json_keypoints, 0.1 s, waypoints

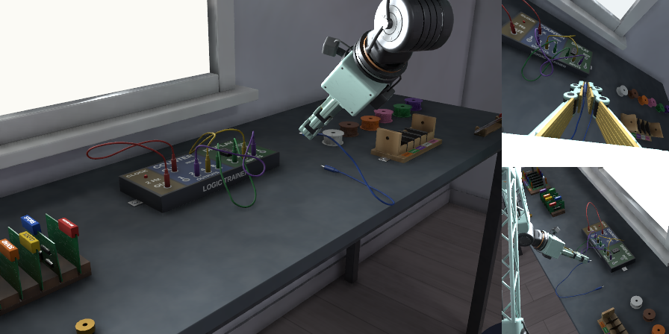R 489 -482 140, -22 -70 -67, -93 -6 37, 9. Camera 1311 154 466, -66 -65 -37, -70 71 -1
{"arm": {"points": [515.8, -397.6, 220.8, 502.7, -481.2, 134.4, 475.5, -483.0, 145.3]}}

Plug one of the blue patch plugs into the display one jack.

{"arm": {"points": [521.5, -414.4, 233.6, 499.1, -490.3, 142.9, 480.4, -490.5, 149.9]}}
